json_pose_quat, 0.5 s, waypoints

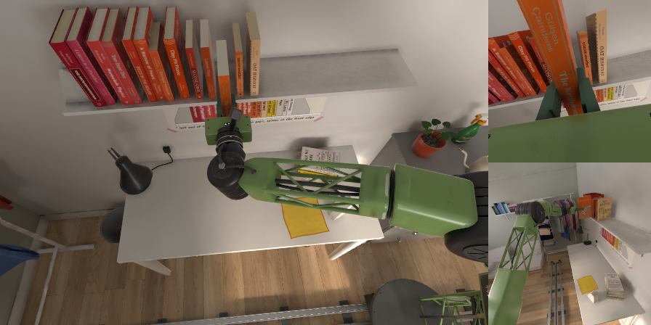R 1134 -254 1557, 35 -94 0, -94 -35 0, 25. Base. Camera 941 227 2093, 15 -48 -87, -96 -27 -2
{"arm": {"position": [1.134, -0.254, 1.557], "rotation": [0.402, 0.583, -0.401, 0.581], "gripper": 0.025}, "base": [0.000, 0.000, 0.000]}

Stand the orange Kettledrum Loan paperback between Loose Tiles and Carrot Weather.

{"arm": {"position": [1.177, -0.365, 1.548], "rotation": [0.403, 0.581, -0.400, 0.583], "gripper": 0.015}}
